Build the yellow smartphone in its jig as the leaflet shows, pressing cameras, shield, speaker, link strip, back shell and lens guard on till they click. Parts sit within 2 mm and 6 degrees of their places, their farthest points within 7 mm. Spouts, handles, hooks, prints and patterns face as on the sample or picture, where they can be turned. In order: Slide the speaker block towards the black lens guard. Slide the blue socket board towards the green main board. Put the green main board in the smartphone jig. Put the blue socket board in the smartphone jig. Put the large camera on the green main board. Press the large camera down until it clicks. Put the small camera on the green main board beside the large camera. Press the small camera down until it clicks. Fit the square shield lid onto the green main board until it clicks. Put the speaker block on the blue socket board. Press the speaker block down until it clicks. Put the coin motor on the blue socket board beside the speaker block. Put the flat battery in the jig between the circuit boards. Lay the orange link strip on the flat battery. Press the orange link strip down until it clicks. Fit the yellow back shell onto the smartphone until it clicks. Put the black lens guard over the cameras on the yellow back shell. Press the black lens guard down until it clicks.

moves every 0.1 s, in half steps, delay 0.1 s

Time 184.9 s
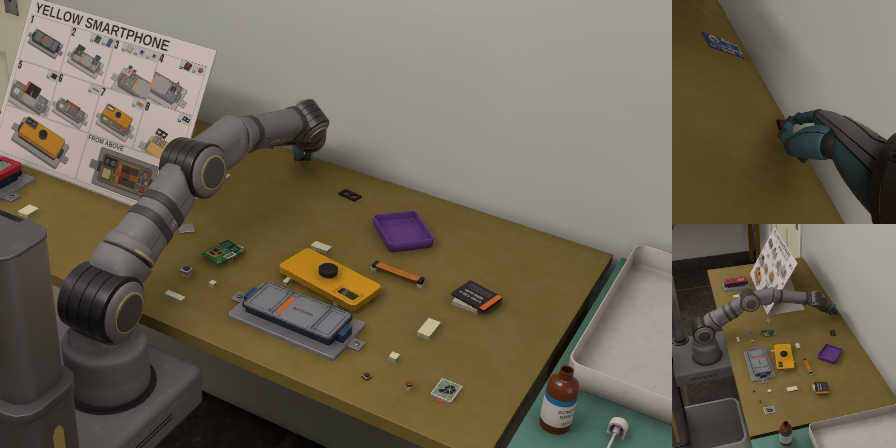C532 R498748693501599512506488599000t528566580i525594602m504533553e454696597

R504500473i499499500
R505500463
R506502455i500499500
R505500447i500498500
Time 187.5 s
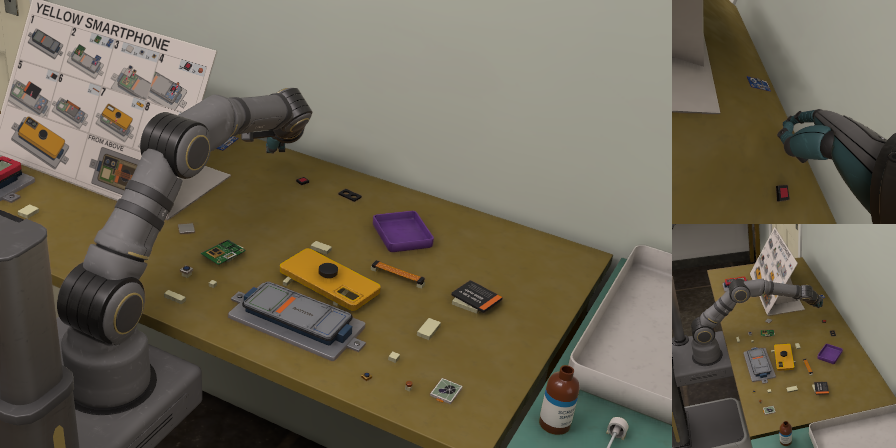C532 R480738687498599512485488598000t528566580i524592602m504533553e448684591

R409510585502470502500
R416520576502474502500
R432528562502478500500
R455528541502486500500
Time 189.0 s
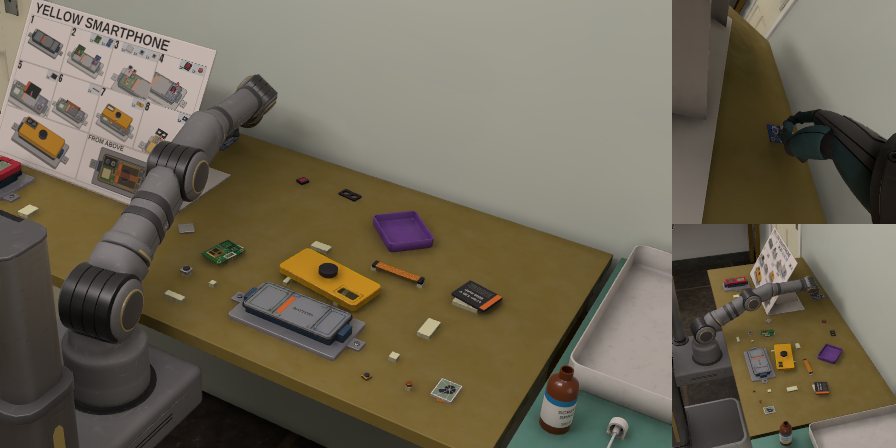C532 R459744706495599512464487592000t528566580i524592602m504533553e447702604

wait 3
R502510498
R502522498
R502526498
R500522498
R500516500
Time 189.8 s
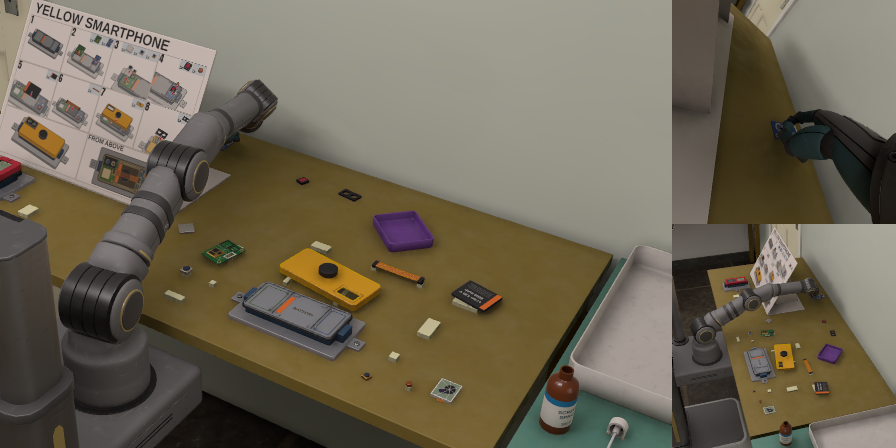C532 R460748706495599512464487592000t528566580i524592602m504533553e447702603

R502514500
hold
Ri500499500
Ri500497501
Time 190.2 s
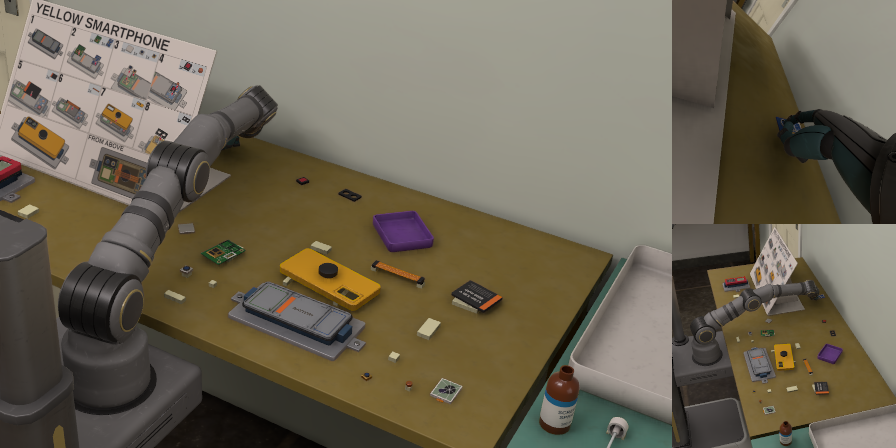C532 R460749706495599513464486592000t528566580i524595601m504533553e447702603

hold
Ri500496502
hold
Ri500495502
hold
R503502495
R507502491
R516502484i500495501
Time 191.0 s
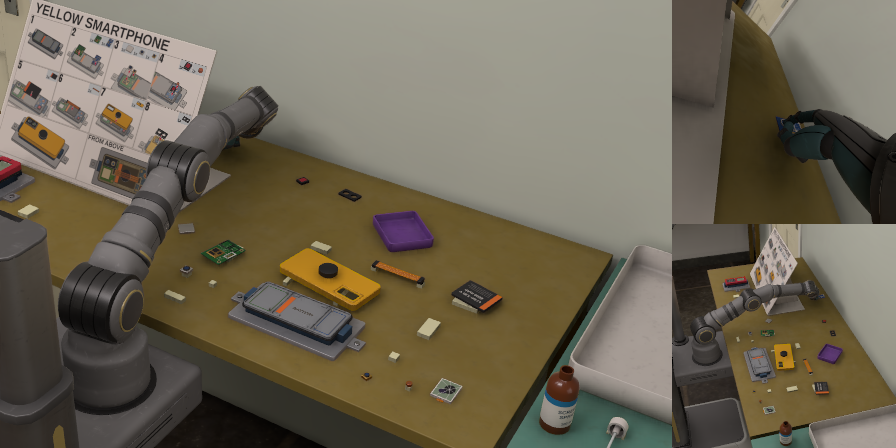C532 R460749705495599513464486592000t528566580i525594602m504533553e447702603

R523502477
R532502467i499495502
R537502459
R543502450
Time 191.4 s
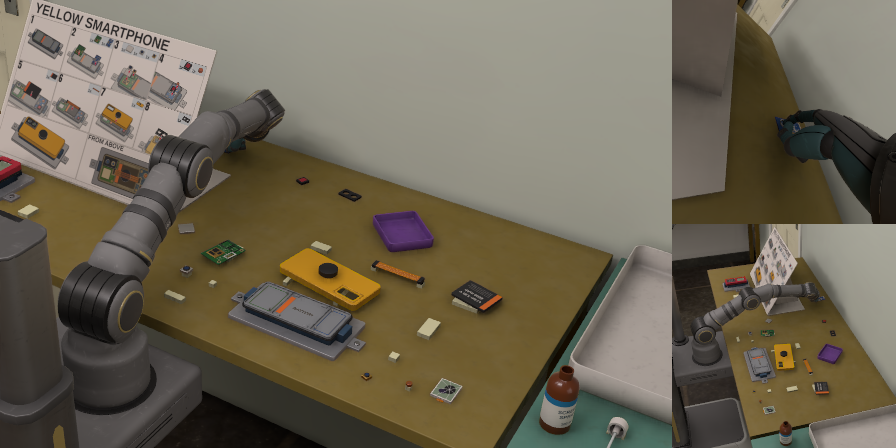C532 R465749700495599513464486592000t528566580i525593602m504533553e449697600

R546502441
R547502431
R546502425i499495501
R543502419
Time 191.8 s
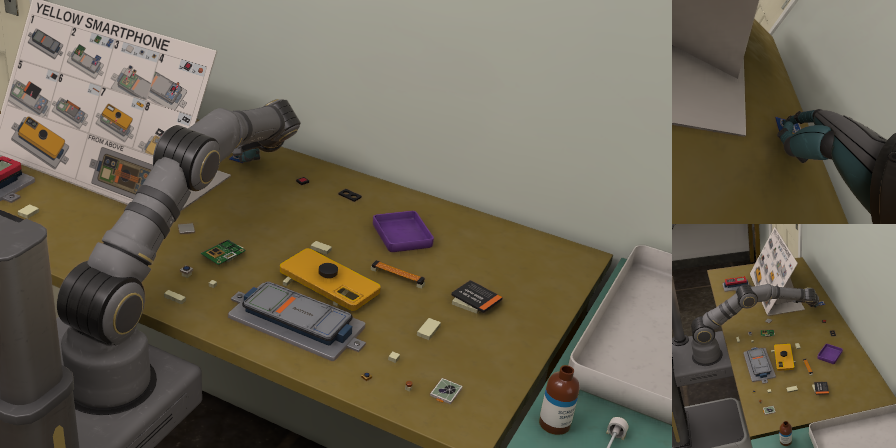C532 R473749689495599513464486592000t528566580i524592602m504533553e453689592

R539502414i499495501
R534502408
R528500407
R522500408
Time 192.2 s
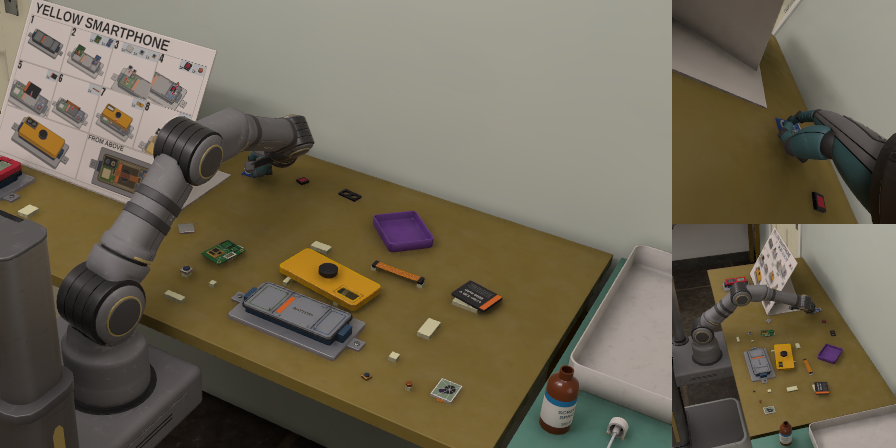C532 R479749673495599513464486592000t528566580i524591602m504533553e454680581

R516500411
R511502416i500497502
R507502420
R502502429
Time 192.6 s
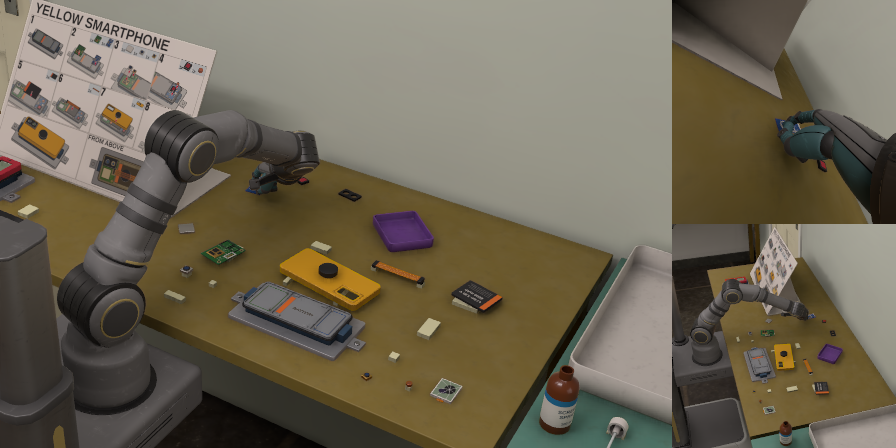C532 R481749657495599513464486592000t528566580i524591603m504533553e452674572

R499500437i500497501
R499500450
R498502460
R498502472
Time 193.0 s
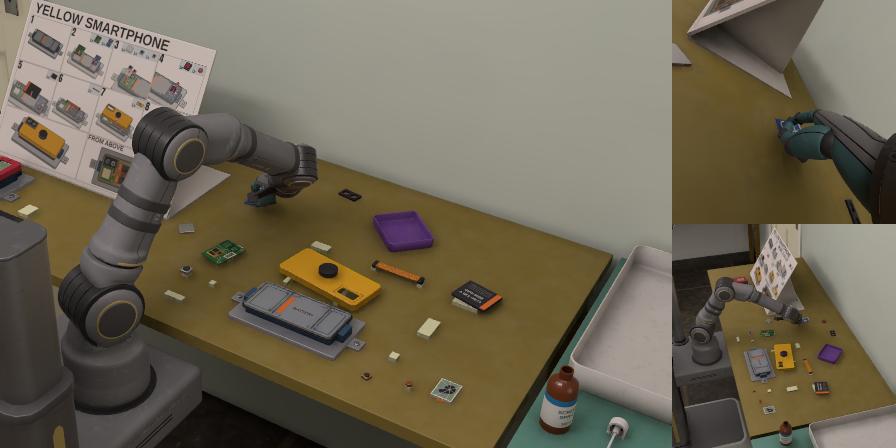C532 R481749647495599513464486592000t528566580i524591603m504533553e450670567

R497502480
Ri500499500
hold
R502500500
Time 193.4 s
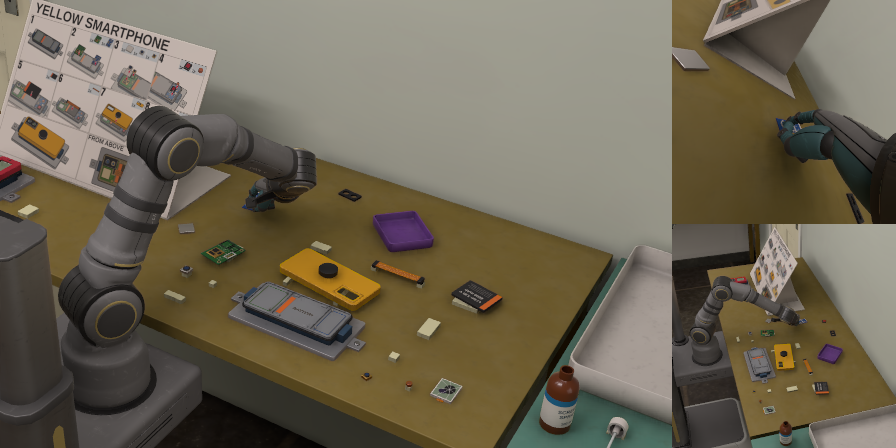C532 R481749645495599513464486592000t528566580i524591602m504533553e449669565

Ri501499500
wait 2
Ri500499500
Ri499500500
R500496502
R500488502i500501500
R498474498498498498500i500500501
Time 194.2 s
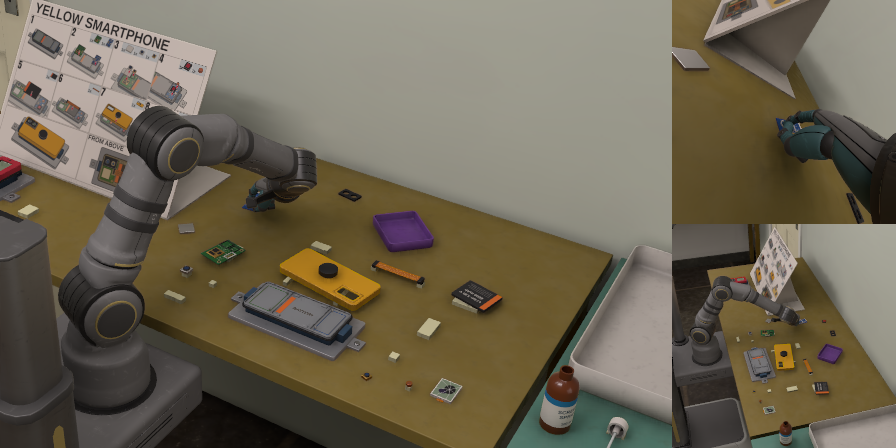C532 R481749645495599512464487592000t528566580i524591602m504533553e448669565

R495458491492492497500i500501500
R490452483485486494500
R487458478481482493500
R487472478483484492500
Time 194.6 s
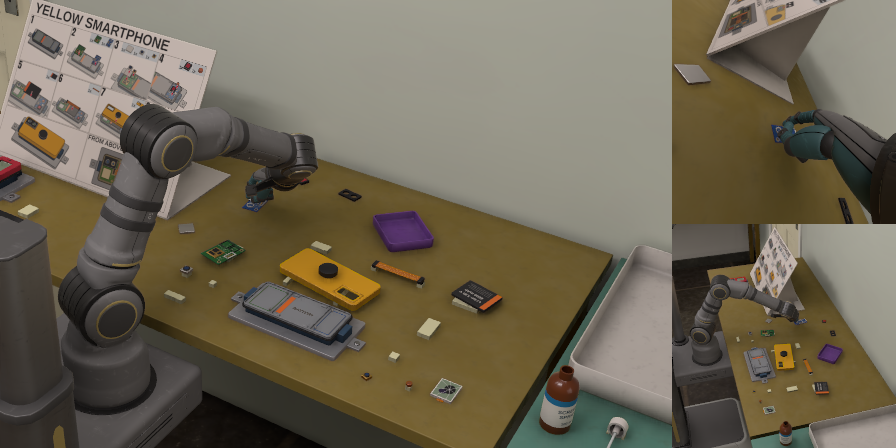C532 R480742643497600506458493591000t528566580i524592602m504533553e445668564

R492486485489490495500
hold
R500500500498498500500
hold
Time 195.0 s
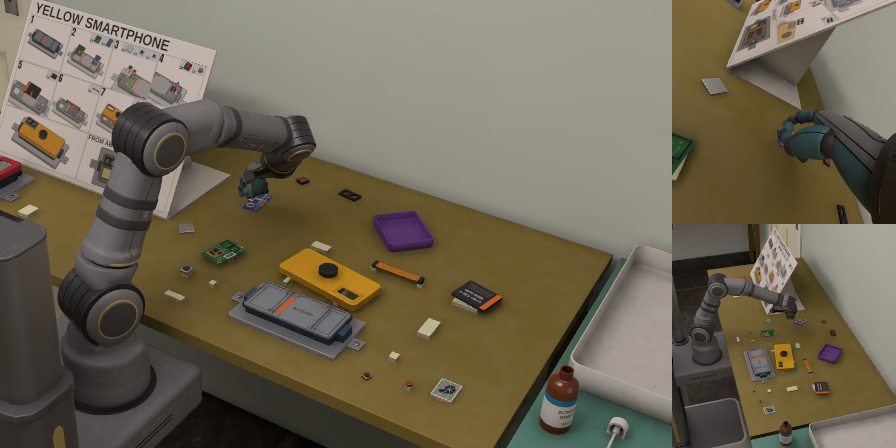C532 R478739640500600500453500588000t528566580i524592602m504533553e444667563

hold
Rt500499500
Rt499490510i497499500m500501501
Rt496468523i494498501m501501504
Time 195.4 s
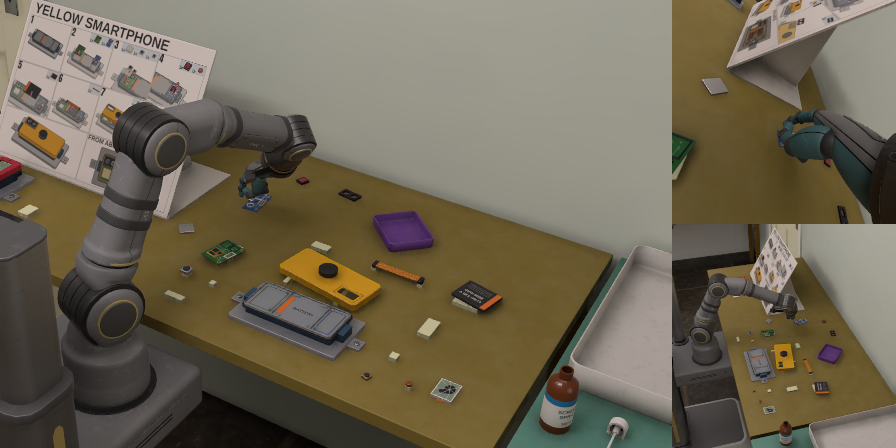C532 R478739640500600500452500588000t527564582i523592602m504534554e444667564

Rt491444525i492498502m501501506
Rt489440515i493498502m501502507
Rt489453502i495498501m500502505
Rt493472496m500502503
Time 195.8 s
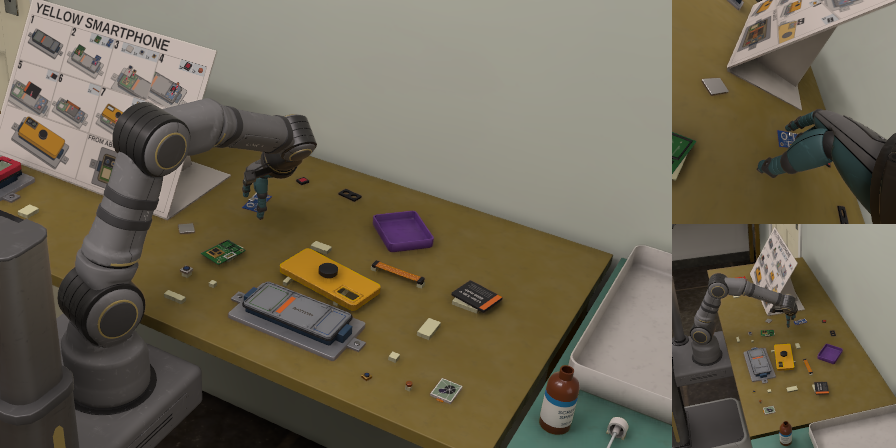C532 R478739640500600500452500588048t517503606i515590604m505536561e444667564

Rt496487497i498499500
hold
R497500492500498500500t499506500i499496501
R489502475500492500500t500511497i500492500
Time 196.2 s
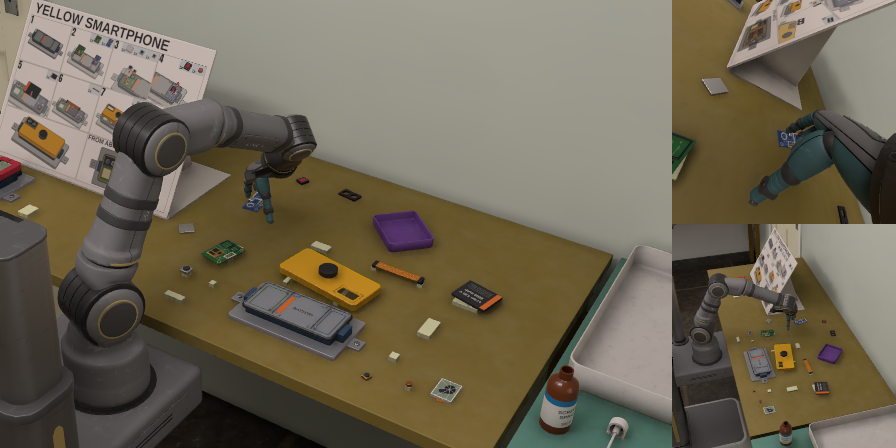C532 R478739640500600500452500588058t513492604i513588604m505537562e444667564

R475506451500484500500t500512493i500486492
R464508428500476500500t500512487i500486487
R458510413500472500500t500511495i500491497
R455512405500470500500t499500498i500502499
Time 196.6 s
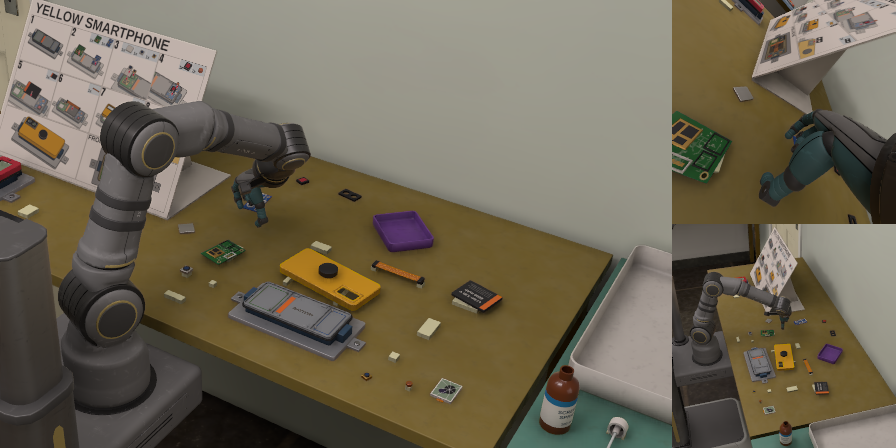C532 R472741628500600500441500581033t513508595i513571596m505537562e439664558

R457512407500470500500t499501497i500499496
R463510420498474500500t500507499i501491497m500500499
R472508443498480500500t500499499i500501499m500500501
R486504470t500500498i500501499
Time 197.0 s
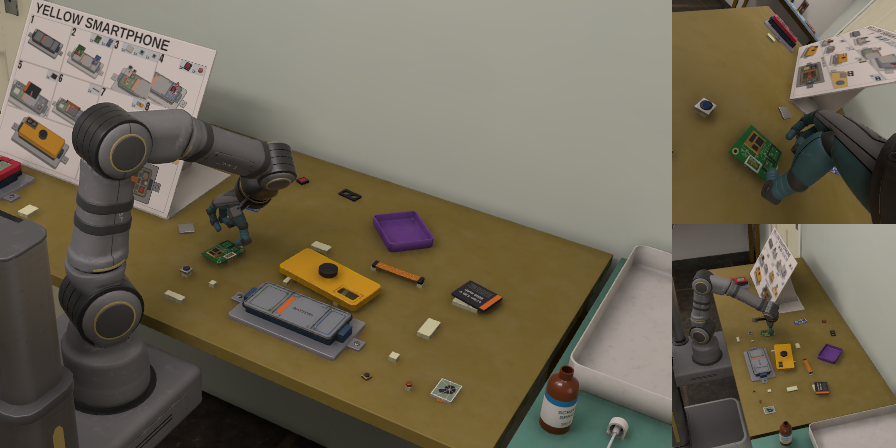C532 R465743614501600500429500570028t513511594i513567595m505537562e431663552

R494502489t501508497i501493497m500500499
Rt500498499i500502498m500500499
Rt500499500i500501500
Rt499496499i499504499m500500501
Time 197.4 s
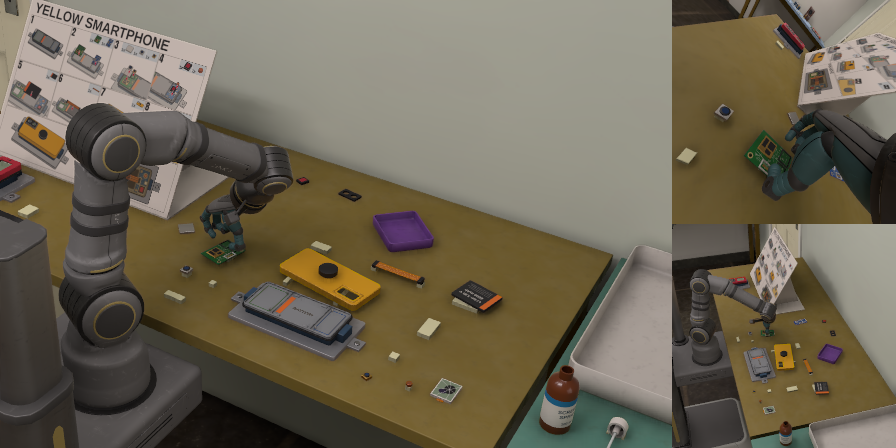C532 R464743612501600500428500569029t513511592i513568593m505537562e431663552

Rt500498499i500501499
Ri500501499
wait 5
R500512500
R500524500
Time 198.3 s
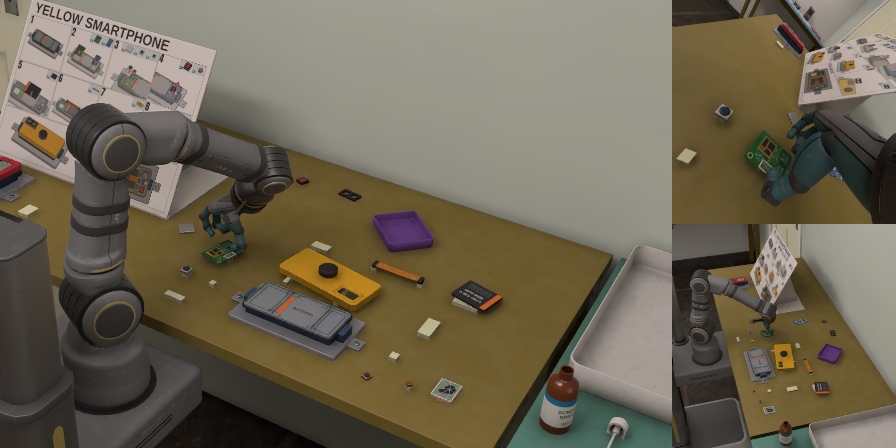C532 R464743612500600500428501569031t513509591i513570592m505537563e431663552

R500528500500498502500
R502522500
R502514502
R502508500
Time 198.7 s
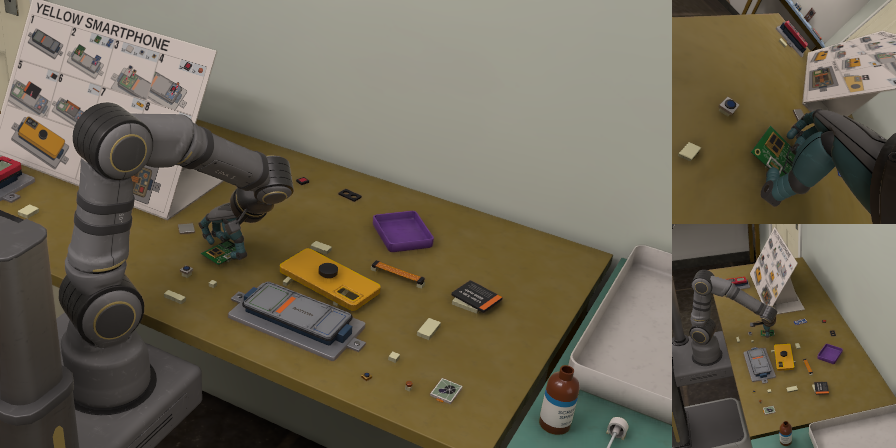C532 R464748612500600500427500568031t513509591i513570592m505537563e433663553

R500504500
hold
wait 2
Rt500504499i500496499
hold
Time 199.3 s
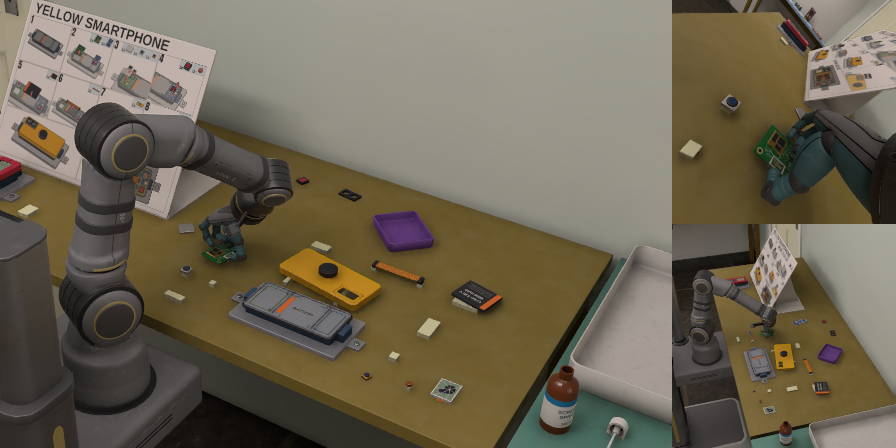C532 R464748612500600500427500568031t513509591i513569592m505537563e433663553

Ri500495500
Rt500503500i500500501
Ri500498500m500500499
Rt500504500i500496499m500500497
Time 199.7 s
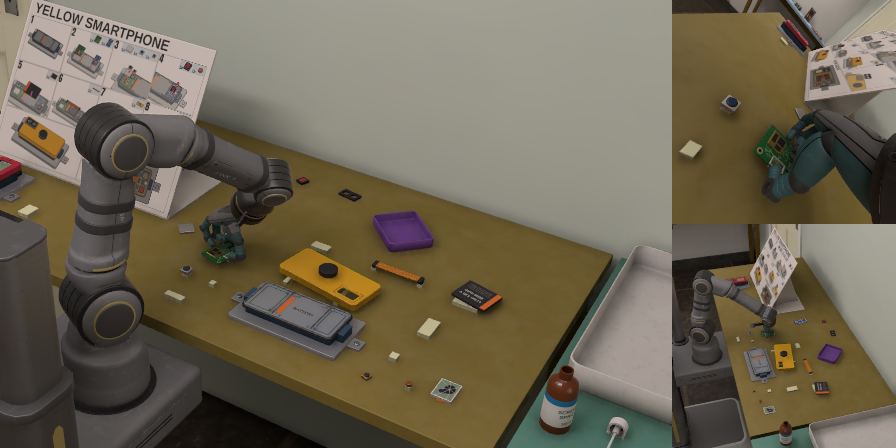C532 R464748612500600500427500568027t513512591i513567592m505537563e433663553

hold
Rm500500497
Rt501504499i501496499m500500497
hold
Rm500500497
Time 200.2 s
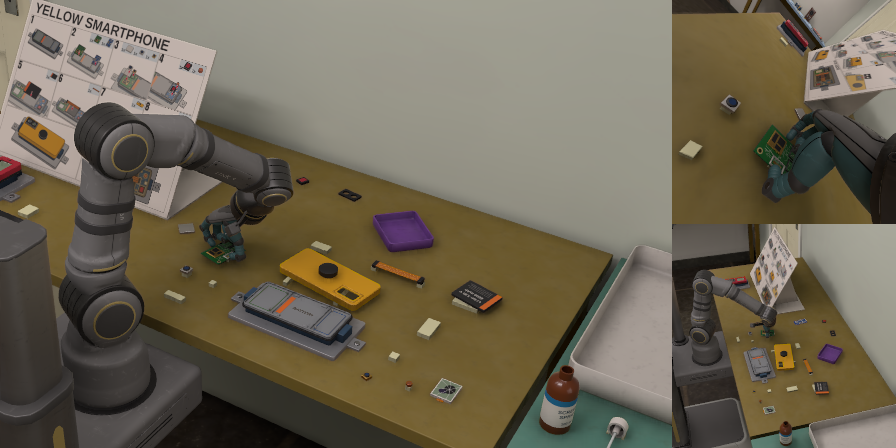C532 R464748612500600500427500568026t513513591i513566591m505537558e433663553

hold
hold
R502498502m500501498
R502496502
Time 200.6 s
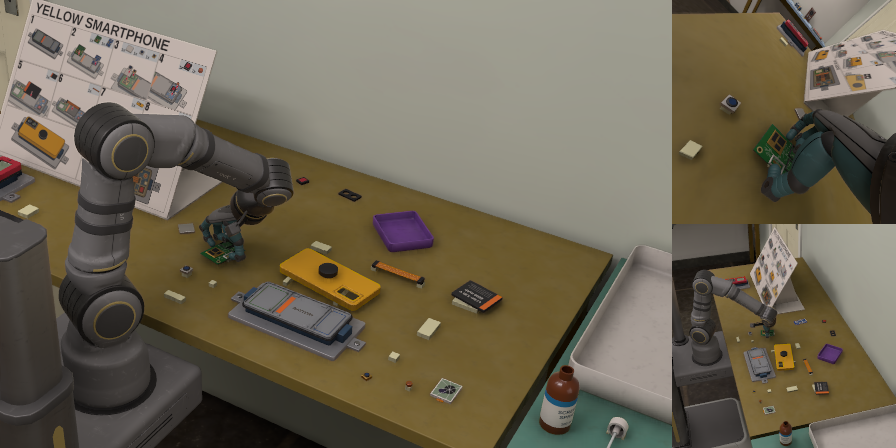C532 R464748612500600500427500568026t514513591i514567591m505537555e433663553

R502494500
R500490500
R500484500
R503476495
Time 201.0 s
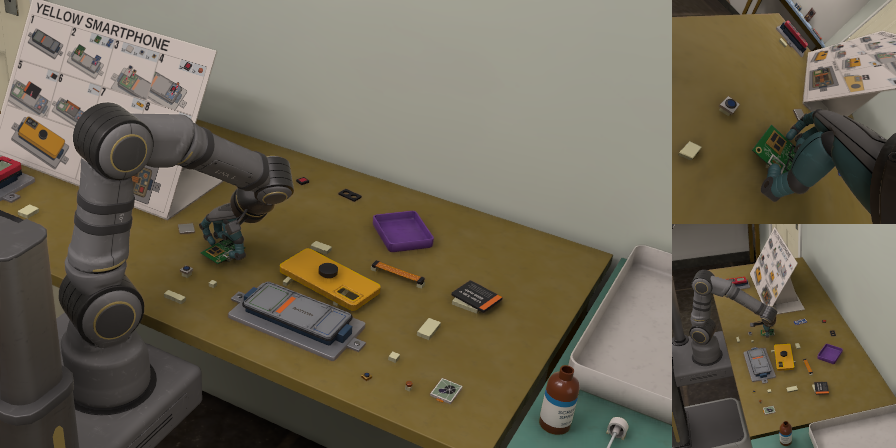C532 R464746612500600500427500568027t514513591i514567591m505538554e432663553

R510466484500498500500
R523460462500494500500
R541458434500488500500
R556466407500484500500
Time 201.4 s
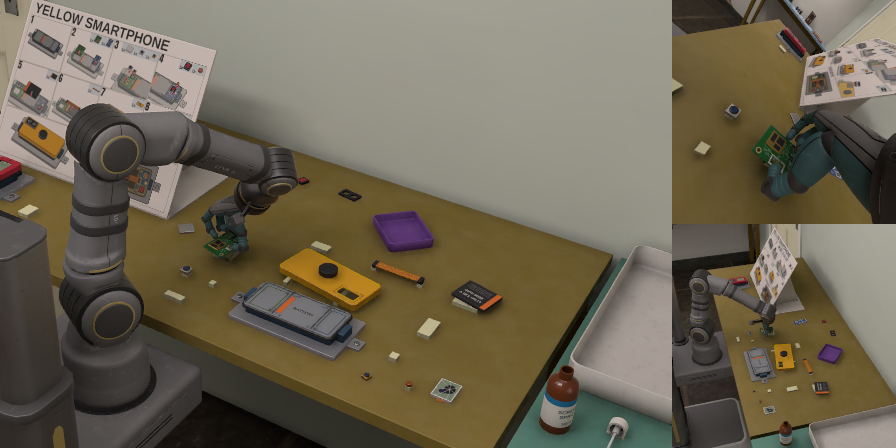C532 R468740606500600500425500566027t514513591i514567591m505538554e430662551

R564476394500482500500
R567488388498480500500
R569496385498480500500
R562508396498480500500
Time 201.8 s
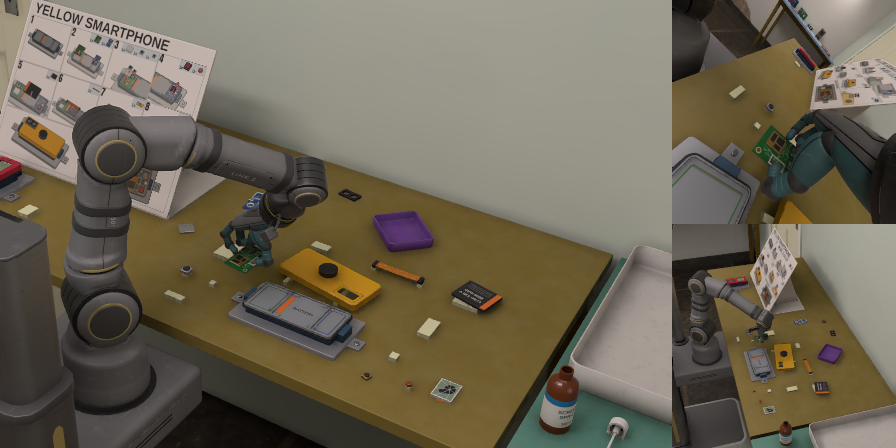C532 R479736586500600500418500557027t514513591i514567591m505538554e434663550

R549524414498484500500
R532530443498490500500
R516522471
R507508491
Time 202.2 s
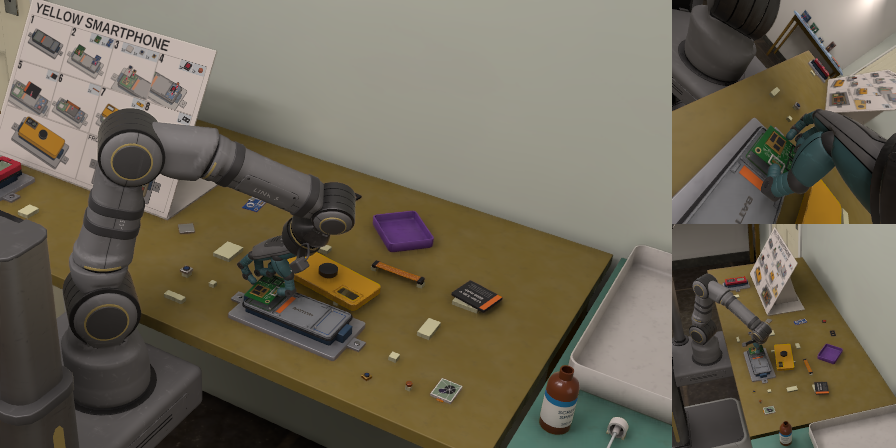C532 R486741574500600500414500550027t514513591i514567591m505538554e440664551

hold
hold
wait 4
R502500502493498505500
R503502504485496510500
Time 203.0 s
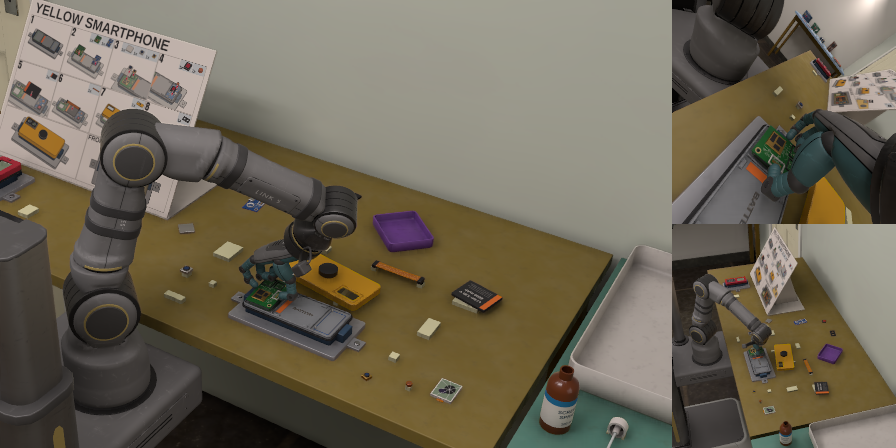C532 R486741574499600499413500550027t514513591i514567591m505538554e440664551

R505504503480496513500
R505506503482498513500
R502508502487498508500
R500508502
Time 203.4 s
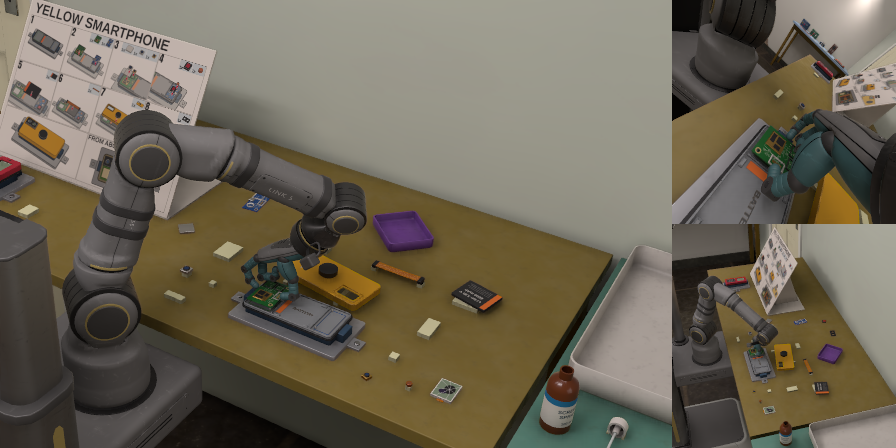C532 R487742574492599487413499548027t514513591i514567591m505538554e445666554

R500506500
R500504500
R500504500
R500504500t498504500i500495499
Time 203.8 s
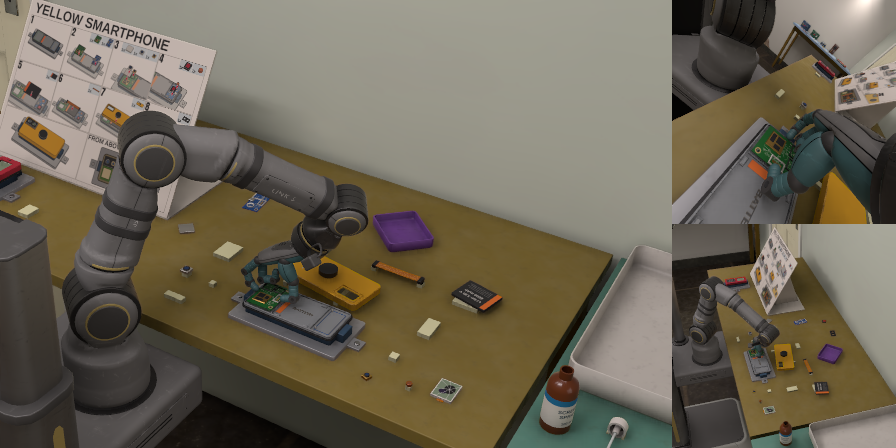C532 R487743574492599487412499548027t514513591i514567591m505538554e446666554

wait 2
R502500502t500502500i501498500
R502498502t501500500i501500500
Rt500499500i500501500
Rt499498500i499502500
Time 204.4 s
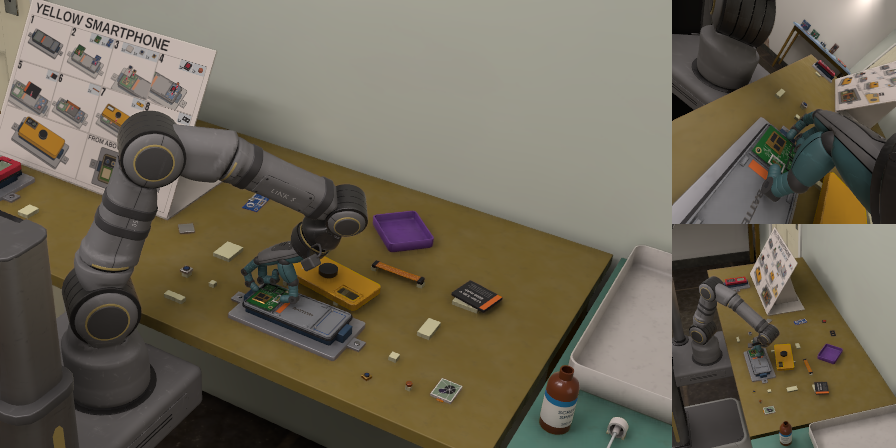C532 R487743574492599487412499548027t514513591i514567592m505538554e446666554

Rt499496500i499503500m500500501
Rm500499504
Rm500499506
R501496504m500499506
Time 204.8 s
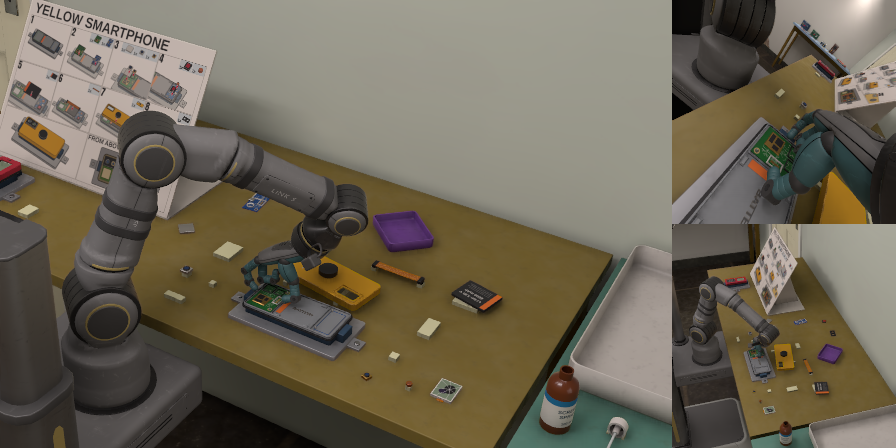C532 R487743574492599487412499548031t513509591i513570592m505537557e446666554

R498482514
R496470531502500500500m500500502
R493472564504498499500m500500501
R489482594504496499500m500500501
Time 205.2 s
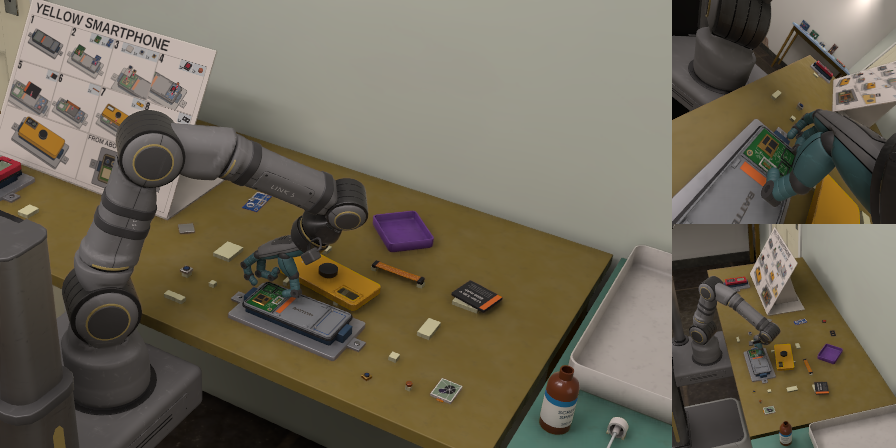C532 R486739577492599487412499548032t513509591i513570592m505536561e444665554

R486490615506496497500
R484494619506496497500
R484496619506496497500
R485498621506496497500
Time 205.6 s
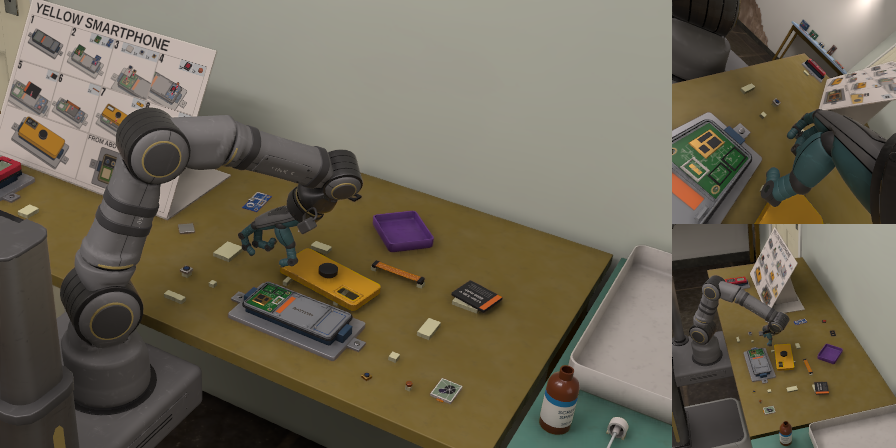C532 R484737598494599490411499546032t513509591i513570592m505536562e447667559

R485498621508496497500
R485500621508498497500
R486502619508498497500
R486504619508496497500
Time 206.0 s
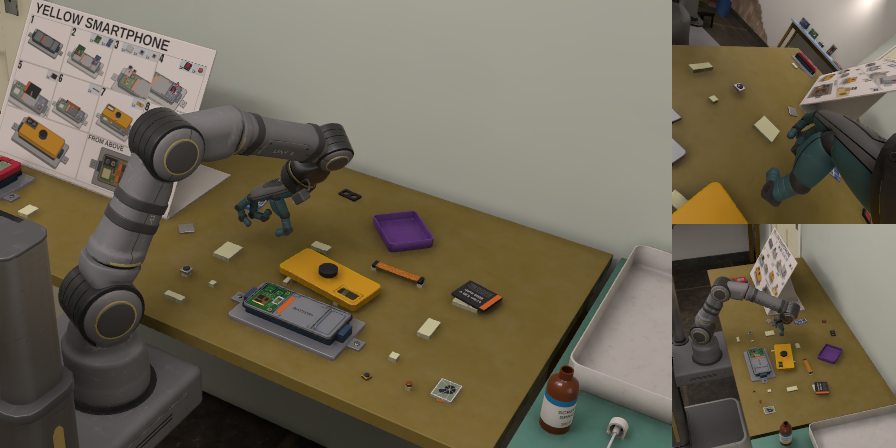C532 R481737620496600493410499544032t513509591i513570592m505536562e451671567

R484506619508496497500
R484510619507496495500
R486516619505496495500
R488522615505496495500
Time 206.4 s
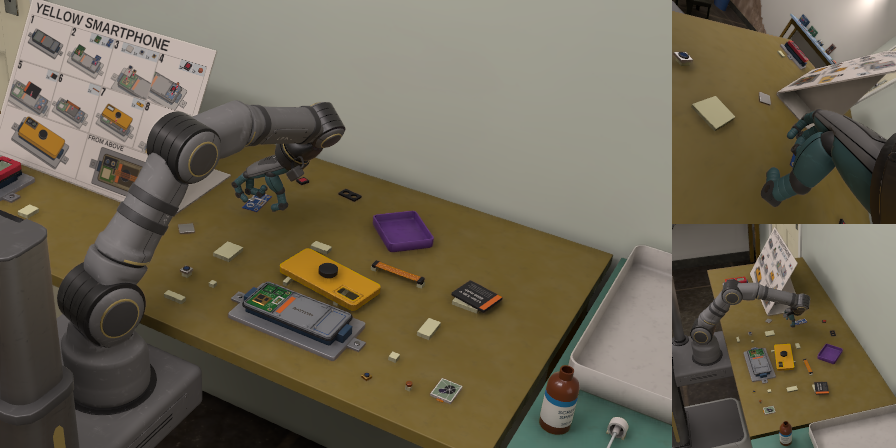C532 R478738642498600497409500541032t513509591i513570592m505536562e456679578

R489530596506498497500
R492534572506498497500
R498526541
hold
